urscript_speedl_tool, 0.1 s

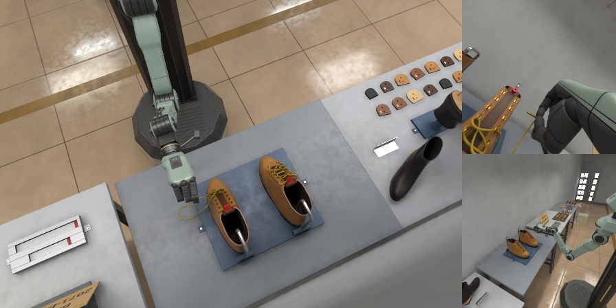R -133 1055 284, 23 71 -67, 26 -70 -66, 0, tips 22 48 129, 25 64 131, 8 53 79, -14 50 71. Camera 1236, -2 92 39, 100 2 0

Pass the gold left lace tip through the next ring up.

speedl(in_tool([0.127, -0.034, 0.004, 0.09, -0.59, 0.07]), a=5)
rq_move(254)
set_thumb([0.000, 0.000, 0.000])
set_index([0.000, 0.000, 0.000])
set_middle([0.000, 0.000, 0.000])
set_ring([0.000, 0.000, 0.000])
